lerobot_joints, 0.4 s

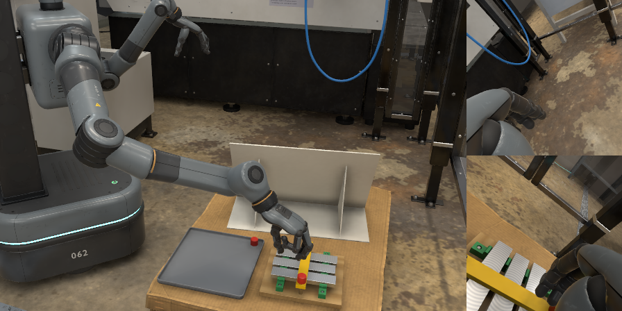R joints -14 64 -9 85 26 -43 67, 445 -656 252, 2 -3 -100, 67 -74 3, 31, tips 17 23 123, 26 71 124, 6 72 124, -13 40 65. L joints 28 22 -7 124 18 -111 25, 553 221 542, 0 0 -100, -100 0 0, 96, tips 17 13 122, 29 -106 123, 6 -107 125, -18 -107 121. Torso joints 141. Base. Camera -143 -1496 1000, 41 80 -43, 89 -45 1
{"right_j1.pos": -14.2, "right_j2.pos": 64.4, "right_j3.pos": -8.8, "right_j4.pos": 85.4, "right_j5.pos": 26.2, "right_j6.pos": -43.4, "right_j7.pos": 66.8, "right_grip.pos": 33, "right_thumb_x.pos": 17.2, "right_thumb_y.pos": 23.2, "right_thumb_z.pos": 123.1, "right_index_x.pos": 25.7, "right_index_y.pos": 70.6, "right_index_z.pos": 124.3, "right_middle_x.pos": 5.6, "right_middle_y.pos": 71.8, "right_middle_z.pos": 124.4, "right_ring_x.pos": -13.1, "right_ring_y.pos": 40.0, "right_ring_z.pos": 65.4, "left_j1.pos": 28.4, "left_j2.pos": 21.8, "left_j3.pos": -6.7, "left_j4.pos": 123.8, "left_j5.pos": 18.1, "left_j6.pos": -110.7, "left_j7.pos": 24.8, "left_grip.pos": 100, "left_thumb_x.pos": 16.9, "left_thumb_y.pos": 12.7, "left_thumb_z.pos": 122.0, "left_index_x.pos": 29.1, "left_index_y.pos": -106.0, "left_index_z.pos": 123.5, "left_middle_x.pos": 5.6, "left_middle_y.pos": -106.9, "left_middle_z.pos": 124.6, "left_ring_x.pos": -18.0, "left_ring_y.pos": -107.0, "left_ring_z.pos": 121.0, "t1.pos": 141.4, "forward.pos": 0.0, "left.pos": 0.0, "turn_left.pos": 0.0}

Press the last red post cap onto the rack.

{"right_j1.pos": -18.6, "right_j2.pos": 61.7, "right_j3.pos": -11.2, "right_j4.pos": 98.2, "right_j5.pos": 17.0, "right_j6.pos": -47.3, "right_j7.pos": 72.3, "right_grip.pos": 32, "right_thumb_x.pos": 17.2, "right_thumb_y.pos": 23.3, "right_thumb_z.pos": 123.1, "right_index_x.pos": 25.9, "right_index_y.pos": 69.8, "right_index_z.pos": 124.1, "right_middle_x.pos": 5.6, "right_middle_y.pos": 71.5, "right_middle_z.pos": 124.4, "right_ring_x.pos": -13.3, "right_ring_y.pos": 40.1, "right_ring_z.pos": 65.8, "left_j1.pos": 28.5, "left_j2.pos": 21.8, "left_j3.pos": -6.7, "left_j4.pos": 123.8, "left_j5.pos": 18.1, "left_j6.pos": -110.8, "left_j7.pos": 24.8, "left_grip.pos": 100, "left_thumb_x.pos": 16.8, "left_thumb_y.pos": 12.6, "left_thumb_z.pos": 122.0, "left_index_x.pos": 29.1, "left_index_y.pos": -106.0, "left_index_z.pos": 123.5, "left_middle_x.pos": 5.6, "left_middle_y.pos": -106.9, "left_middle_z.pos": 124.6, "left_ring_x.pos": -18.0, "left_ring_y.pos": -107.0, "left_ring_z.pos": 121.0, "t1.pos": 140.8, "forward.pos": 0.0, "left.pos": -0.1, "turn_left.pos": 0.0}
